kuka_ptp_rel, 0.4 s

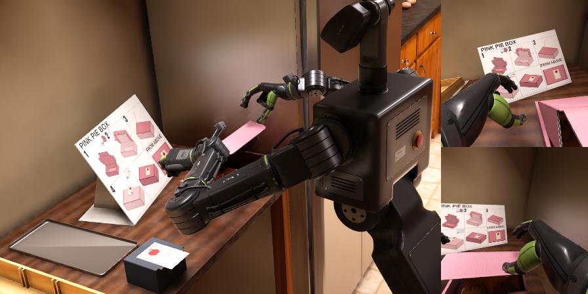R joints 36 51 -33 127 26 -62 77, 528 -171 257, 46 48 -75, 89 -25 39, 66, tips 15 6 125, 24 87 126, 6 87 125, -10 40 66, -22 39 59. L joints 59 35 -73 103 7 -68 104, 604 95 146, 45 -32 -83, -86 -40 -32, 60, tips 15 -9 124, 24 -84 125, 6 -84 125, -10 -40 66, -21 -39 60. Torso joints 434. Base. Camera -658 1257 992, 62 -66 -41, -75 -65 -9

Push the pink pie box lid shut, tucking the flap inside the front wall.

R: PTP_REL {A1 20.46, A2 -11.45, A3 -10.59, A4 -16.13, A5 19.95, A6 -15.89, A7 -18.91}
L: PTP_REL {A1 10.64, A2 -5.40, A3 -3.41, A4 -22.98, A5 34.28, A6 13.51, A7 -33.65}
